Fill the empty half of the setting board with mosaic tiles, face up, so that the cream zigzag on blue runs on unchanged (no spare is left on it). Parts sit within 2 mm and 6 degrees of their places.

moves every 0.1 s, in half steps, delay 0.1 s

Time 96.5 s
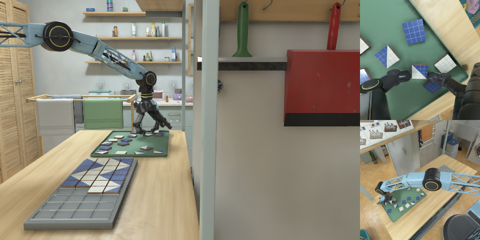C511 R459590632503600503572496570038t500468658i530625657m500530660r470625657e375476561

R500506500
R500502500
hold
hold
hold
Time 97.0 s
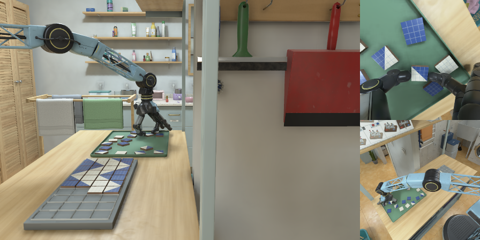C511 R459591632503600503572496570038t500468658i530625657m500530660r470625657e375477561

Rt500502500m500498500
Rt500505500m500495500
Rt500505500
Rt500504500m500495500
Rt500499500m500499500
Rt500500499i500498502m500496498r500498501
Rt500501499i500495505r500495504
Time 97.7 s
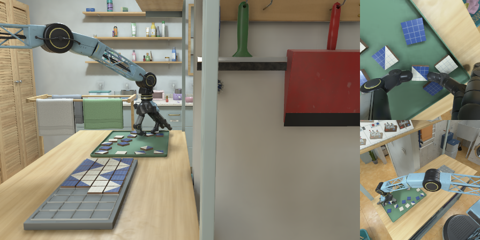C511 R459590632503600503572496570032t500471658i530625657m500526661r470625657e375476561

R500498498t500502499i500493506m500495498r500493506
R500494498i500493506r500492506
R500488500t500503499i500493505r500492506
R500484500r500492505
R500480500i500497502r500492505
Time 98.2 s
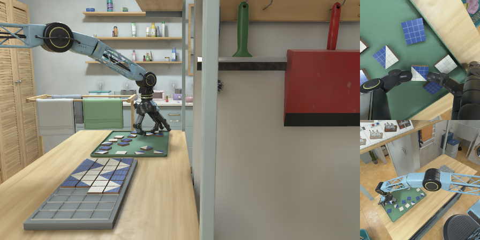C511 R459589632503600503572496570032t500471658i530615665m500526660r470614665e375475561

R500474496i500495504r500493505
R497468482500498500500i500494504
R494464462500496500500i500496502r500497502
R490468436500492500500i500501499
R487472419502490500500i500499500
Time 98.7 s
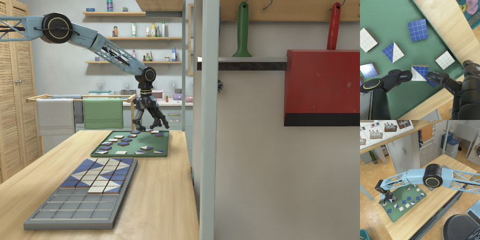C511 R458582626503600503570496571032t500471658i530608669m500526660r470606671e376459557

R484478403502490500500i500496502m500496499
R484480391500488500500
R483484387500486500500
R483486387500486500500
R483490385500486500500
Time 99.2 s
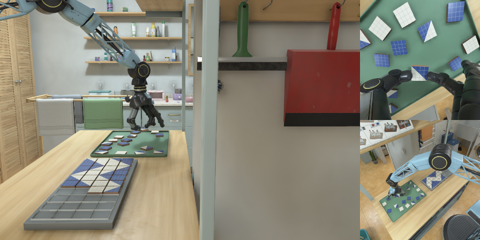C511 R454577600504600505561494579031t500471658i530605671m500526660r470605671e378435540

R483490387500486500500
R483492387500484502500e506448430
R483492387502484502500e506454428
R483494385502486500500e506458424
R483494385500486500500
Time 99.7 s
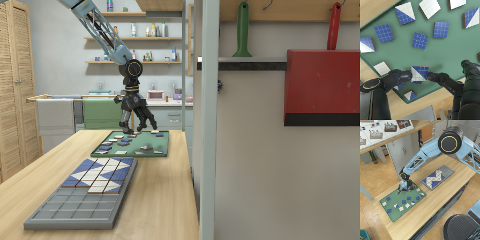C511 R449575570504600507550492586031t500471658i530605671m500526660r470605671e379421521

R483494387500484500500
R483496387500484502500
R485496385502484502500
R483498385502484500500
R483498385502484500500
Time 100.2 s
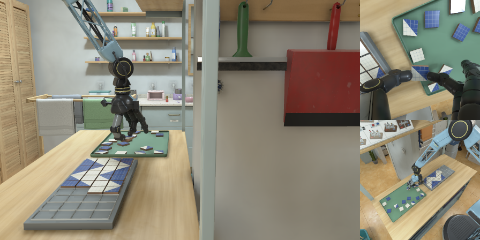C511 R445574540504600509537491593031t500471658i530605671m500526660r470605671e379413498

R481500387502484502500
R483500385502484502500
R483500385502484500500
R483500387502484500500
R483502387500486500500
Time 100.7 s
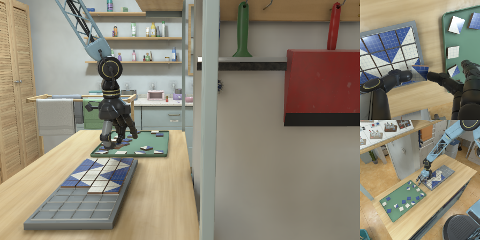C511 R441574513503599511523489597031t500471658i530605671m500526660r470605671e378410478

R483504387500486502500
R483504385502486502500
R483506385502486500500
R483508385502486500500
R484508389502488500500
